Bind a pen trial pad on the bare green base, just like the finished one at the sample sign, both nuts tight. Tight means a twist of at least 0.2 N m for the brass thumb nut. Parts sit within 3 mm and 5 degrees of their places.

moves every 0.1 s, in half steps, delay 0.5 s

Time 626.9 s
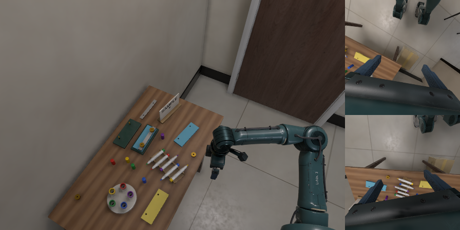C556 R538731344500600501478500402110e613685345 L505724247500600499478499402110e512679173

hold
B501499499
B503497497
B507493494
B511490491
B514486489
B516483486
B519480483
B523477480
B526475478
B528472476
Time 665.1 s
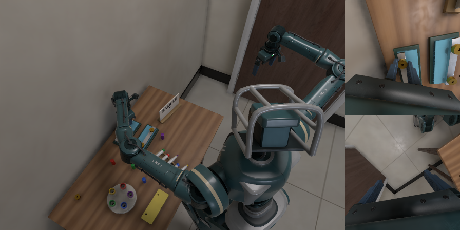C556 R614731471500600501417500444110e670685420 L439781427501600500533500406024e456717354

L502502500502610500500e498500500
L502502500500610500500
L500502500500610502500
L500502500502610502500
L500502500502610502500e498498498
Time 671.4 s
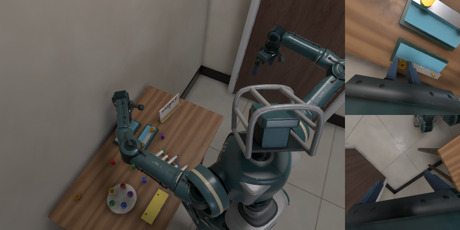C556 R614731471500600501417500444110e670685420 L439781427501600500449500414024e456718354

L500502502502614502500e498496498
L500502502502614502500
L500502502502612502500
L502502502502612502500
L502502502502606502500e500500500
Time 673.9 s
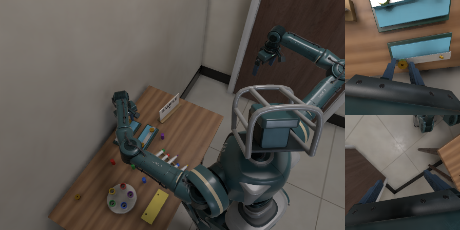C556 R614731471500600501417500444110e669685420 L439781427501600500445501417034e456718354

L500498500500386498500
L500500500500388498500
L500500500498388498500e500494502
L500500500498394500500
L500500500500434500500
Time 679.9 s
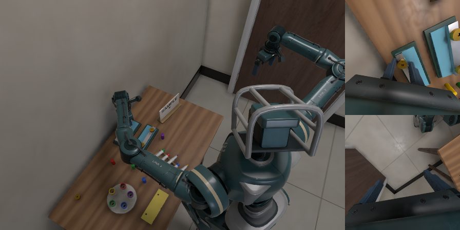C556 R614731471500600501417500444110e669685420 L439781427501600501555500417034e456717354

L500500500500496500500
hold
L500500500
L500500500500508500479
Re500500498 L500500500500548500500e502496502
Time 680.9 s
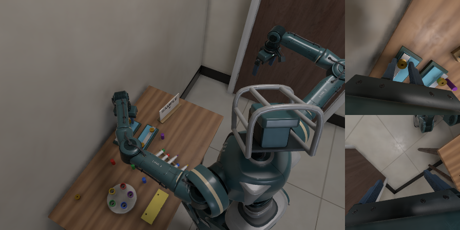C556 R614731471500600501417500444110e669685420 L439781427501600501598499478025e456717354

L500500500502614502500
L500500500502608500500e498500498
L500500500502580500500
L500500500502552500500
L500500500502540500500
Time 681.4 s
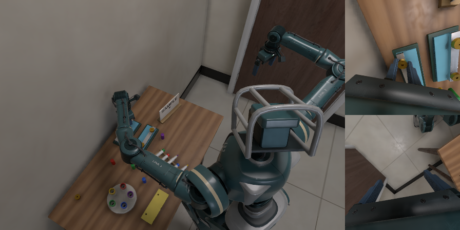C556 R614731471500600501417500444110e669685420 L439781427501600500521500402024e456717354

L500500500502538500500
L500500500502538500500
L500500500500542500500
L500500500500568500500e500496500
L500500500502596500500
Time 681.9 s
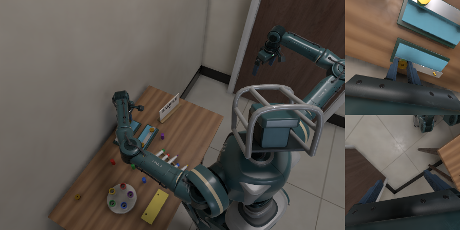C556 R614731471500600501417500444110e669685420 L439781427500600500453500412024e456718354

L500500500502610500500
L500500502502614500500
L500500502502614502500e500496502
L500500502502612502500
L502500500502614502500
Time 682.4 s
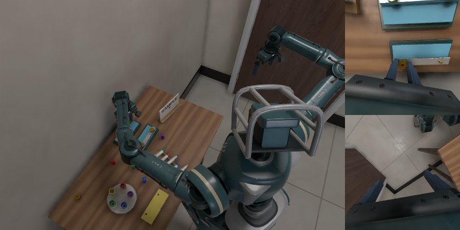C556 R614731471500600501417500444110e669685420 L439781427500600500418500443024e455718354

L502500500502614502500
L502500500502614502500e498500498
L502500500502606502500
L502500500502566502500
L502500500502524500500
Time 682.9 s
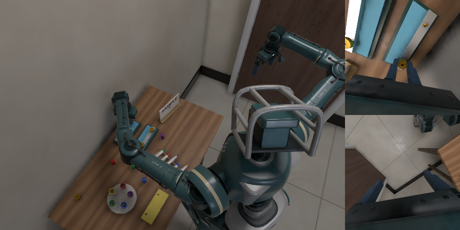C556 R614731471500600501417500444110e669685420 L439781427501600501416500554024e455718354

hold
hold
L502500500500452498510
L502500500500404498500e498496498
L502500500500386498500
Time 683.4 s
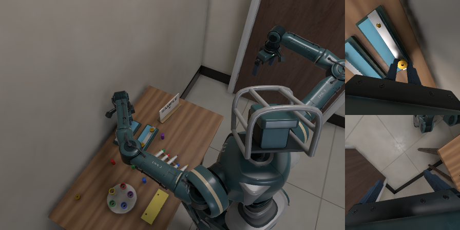C556 R614731471500600501417500444110e669685420 L439781427501600501473500596024e455719354

L498500500500386500500
L498502500498388498500e502498502
L500500500498386498500
L500500500498386498500
L500502500498388498500e502496502
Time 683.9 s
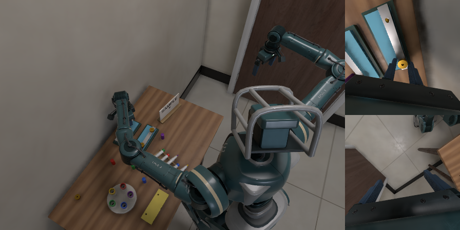C556 R614731471500600501417500444110e669685420 L439781427501600501433500574034e455718353

L500500500500386500500
L500498500500386500500
L500500500500386498500
L500500500498388498500e502496502
L500500500498388498500
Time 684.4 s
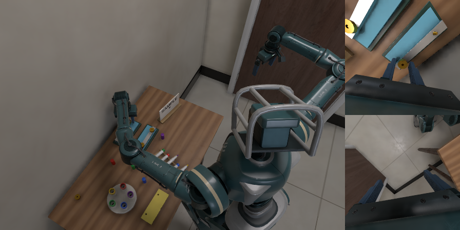C556 R614731471500600501417500444110e669685420 L439781427501600501403501477034e456718354

L500498500500386498500
L500500500500386498500e498496500
L500500500498386498500
L500500500498388498500
L502502500498388498500e500498502
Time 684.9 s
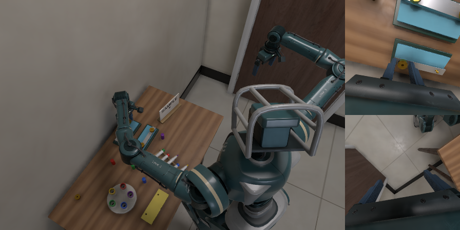C556 R614731471500600501417500444110e669685420 L439781427500600500473500404034e456718354

L500500500498386500500
L500498500500394500500
L500500500500434500500
hold
hold
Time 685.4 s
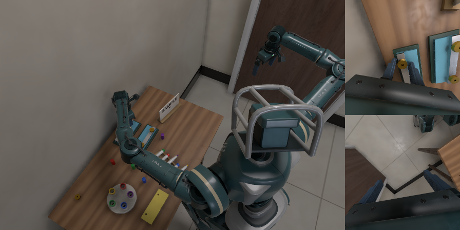C556 R614731471500600501417500444110e669685420 L439781427501600500579499438034e456717354

L500500500500500500500
hold
L500500500500508500479
L500500500500548500500e500496502
L500500500502590500500
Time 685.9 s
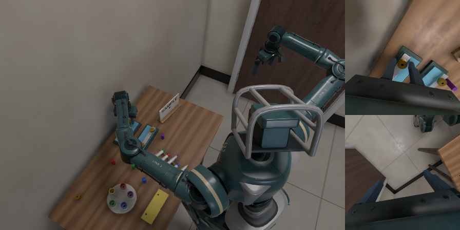C556 R614731471500600501417500444110e669685420 L439781427501600500599499485034e456717354

L502500500502610500500
L502500500502612502500
Re500500498 L500500500502612502500e500498500
L500500500502614502500
L500500500502614502500
L502500500502614502500
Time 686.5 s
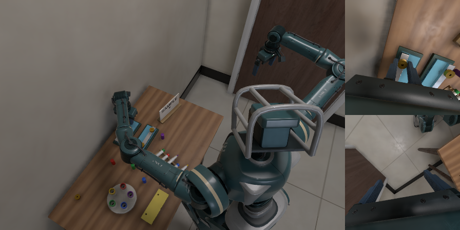C556 R614731471500600501417500444110e669685420 L439781427501600500576499435024e456717354

L502500500502614502500e498498500
L500500500502612500500
L500500500502612500500
L500500500502614500500e498500498
L500500500502614500500
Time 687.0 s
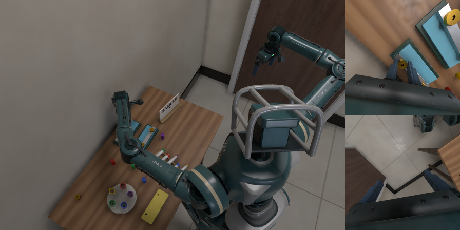C556 R614731471500600501417500444110e669685420 L439781427500600500479500402024e456718354

L502500500502614500500
L500500500502614502500
L500500500502614502500e498498498
L500500500502612502500
L500500500502612502500
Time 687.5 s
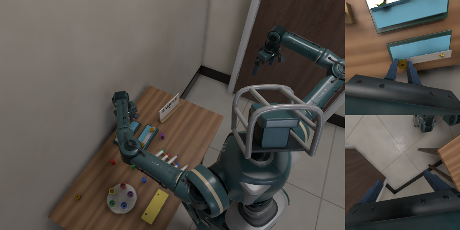C556 R614731471500600501417500444110e669685420 L439781427501600500408501461024e456718354

L500500500502612502500
L500500500502606502500e500494502
L502500500502566502500
L502500500502524502500
hold
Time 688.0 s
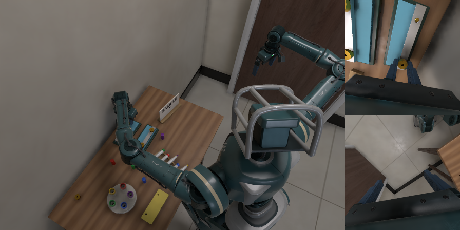C556 R614731471500600501417500444110e669685420 L439781427501600501422501562024e455719354

hold
L500500500500452498510
L500500500500404498500
L500500500500388500500
L500500500500386500500e496494497
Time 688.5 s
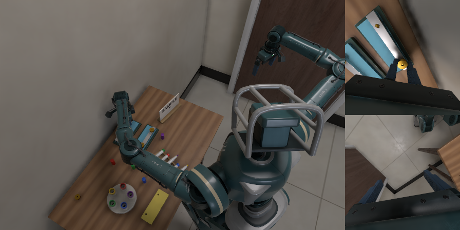C556 R614731471500600501417500444110e669684420 L439782427501600500472500596024e456718354

L500500500500386498500
L500498500498386498500
L500498500498386498500
L500502500498388500500e502494500
L500502500498388500500
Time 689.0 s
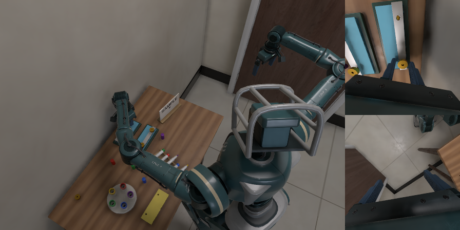C556 R614731471500600501417500444110e669685420 L439782427501600501419500558034e455718354

L500500502500386498500
L500502500500386498500
L500500500500388498500e498494500
L500498500498388498500
L500498500498388500500
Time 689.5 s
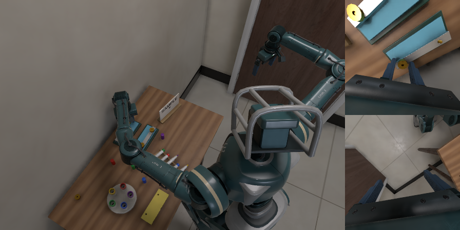C556 R614731471500600501417500444110e669685420 L439782427500600500410500456034e456718354

L500502500498388500500
L500500500500386498500e498498500
L500500500500386498500
L500500500500386500500
L500502500498388500500e500494500
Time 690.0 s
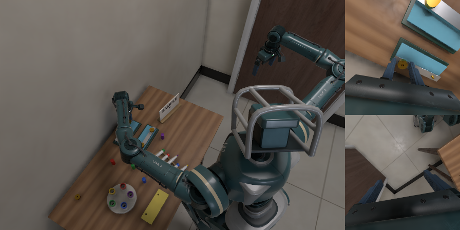C556 R614731471500600501417500444110e669685420 L439781427501600500505500400034e456718354

L500500500498396498500
L500498500500434498500
L500500498500476500500
L500500500
hold
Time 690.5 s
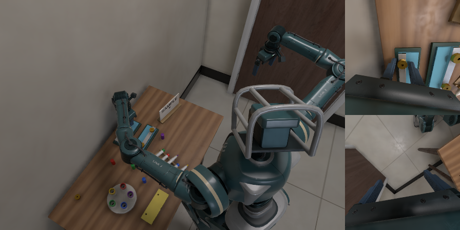C556 R614731471500600501417500444110e669684420 L439782427501600500585499447034e456717354

L500500500500508500479
L500500500500548500500
L500500500500590500500
L502500500502610500500e498500498
L500500500502614502500
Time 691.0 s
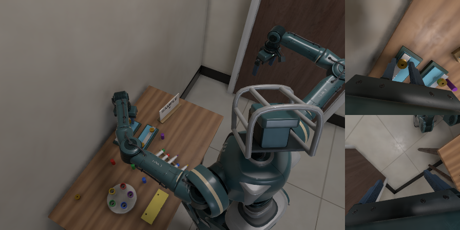C556 R614731471500600501417500444110e669684420 L439782427501600500599499485034e456717354

L500500500502614502500
L500500500502612502500e498502500
L500500500502612502500
L502500500502614500500
L502500500502614500500e498498500
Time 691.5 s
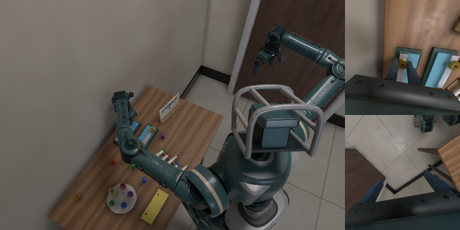C556 R614731471500600501417500444110e669685420 L439782427501600500568499427024e456717354

L500500500502614500500
L500502500502612500500
L500502500502612500500
L500502500502612500500e499498496
L500502500502612500500
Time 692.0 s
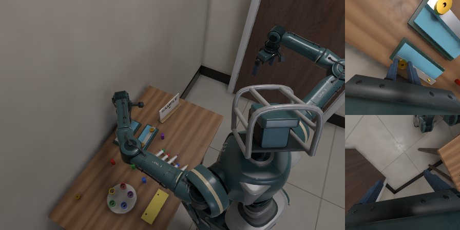C556 R614731471500600501417500444110e669685420 L439782427501600500468500405024e456718354

L500502500502614502500
L500502500502614502500
L500502500502612502500e498498500
L500502500502612502500
L500502500502614502500
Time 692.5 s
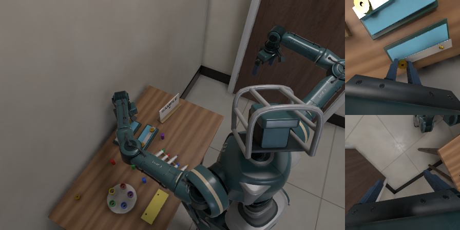C556 R614731471500600501417500444110e669685420 L439782427501600500400501492024e456718354

L502502500502606502500
L502502500500566502500
hold
L502500500500504500500
hold
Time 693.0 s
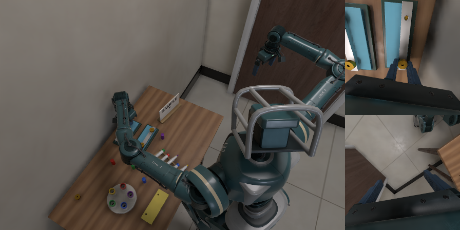C556 R614731471500600501417500444110e669685420 L439782427501600501437500577024e455719354

hold
L502500500500454500510e500494502
L502500500500408498500
L500500500500392498500
L498502500498392498500e500494498
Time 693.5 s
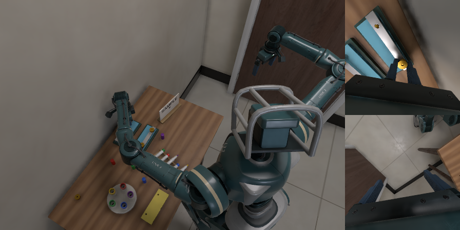C556 R614731471500600501417500444110e669685420 L439782427501600500472500596024e455720354

L498500500498392500500
L500498500498392500500
L500498500500392498500
L500500500500392498500
L500500500498392500500e502492500
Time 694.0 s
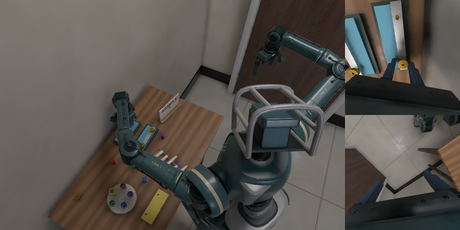C556 R614731471500600501417500444110e669685420 L439782427501600501415501553034e455719354

L500500500498392500500
L500500502500394498500
L500502500500394498500
L500500500498392498500
L500500500498392498500e502494502
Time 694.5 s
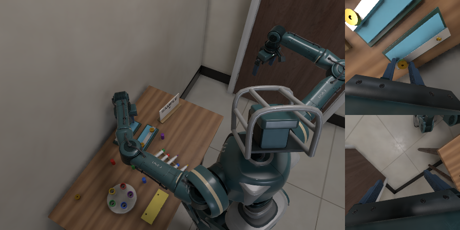C556 R614731471500600501417500444110e669685420 L439782427501600501407501464034e455718354

L500500500498392500500
L500498500500400500500
L500500500500438500500
L500500500500478500500
L500500500500496500500
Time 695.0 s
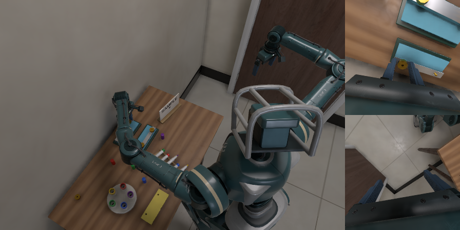C556 R614731471500600501417500444110e669685420 L439782427501600500482500402034e456718354

L500500500
L500500500500508500483
L500500500500546500500
L500500500500584500500e500496500
L500500500502602500500
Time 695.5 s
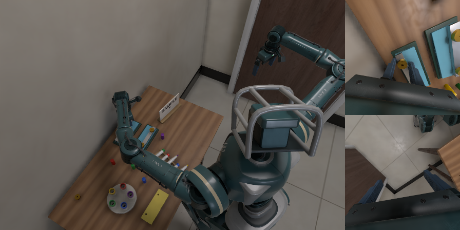C556 R614731471500600501417500444110e669685420 L439782427501600500539500408034e456718354

L500500500502606502500
L500500500502606502500
L500500500502606500490e498498498
L500500500500606500500
L500500500500602502500
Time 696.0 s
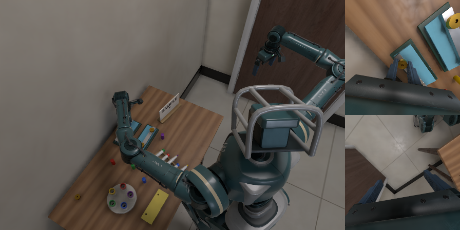C556 R614731471500600501417500444110e669685420 L439782427501600500488500401024e456718354

L500500500502578500500
L500500500500468500500
hold
hold
hold
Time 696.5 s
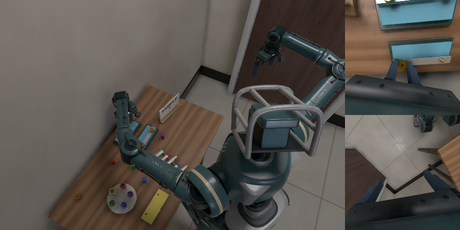C556 R614731471500600501417500444110e669685420 L439782427501600500415500447024e456718354

hold
L500500500500530500500e500494500
L500500500500562500500
L500500500500574500500
L500498500500576500500
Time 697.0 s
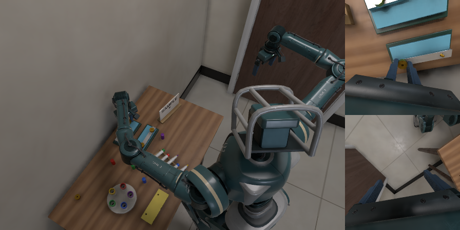C556 R614731471500600501417500444110e669685420 L439782427500600500418500443024e456719354

L500498500500578500500
L500498500500572500500e500494498
L500498500500546502500
hold
L500498500500504500500
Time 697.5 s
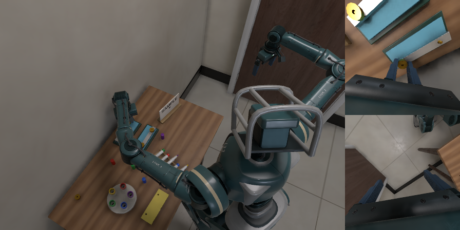C556 R614731471500600501417500444110e669685420 L439782427501600500401501489024e456719354

hold
hold
hold
hold
hold
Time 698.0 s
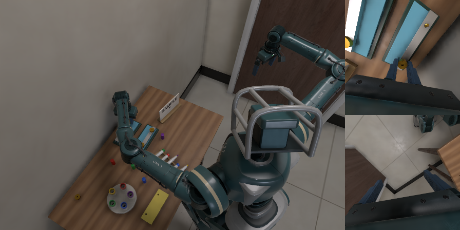C556 R614731471500600501417500444110e669685420 L439782427500600500403500524024e456718354

L500496498
hold
hold
hold
L500498500
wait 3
L500498498500500500515
hold
hold
L500502500
L500494498
L497470493
